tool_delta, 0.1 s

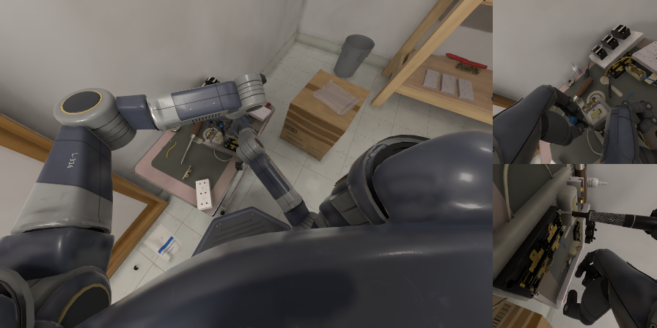R 17 560 449, 48 59 65, -80 -1 60, 13, tips 18 27 106, 18 67 108, 7 44 74, -10 40 66, -21 39 59. L -84 466 375, -2 100 -1, 84 1 -55, 5, tips 16 -36 124, 24 -55 125, 7 -58 125, -10 -43 56, -22 -42 51. Camera 1083, 0 90 44, 100 0 0

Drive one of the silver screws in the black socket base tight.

R500500500500500500501t500500500m500500500r500500500l500500500 L499501504500500543495t501487495i498505498m499508496r500500500l501501501
